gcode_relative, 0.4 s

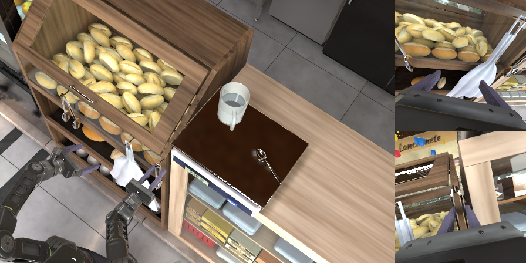R 536 96 170, 100 0 9, 0 -100 0, 30. L 421 389 84, 81 -19 -56, -21 -98 2, 110. Camera -39 -377 1924, 41 23 -88, 60 -80 7

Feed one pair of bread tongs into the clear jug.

T1 G91 G1 X0.0 Y0.2 Z3.3 A-0.2 B0.1 C0.0 S26.9
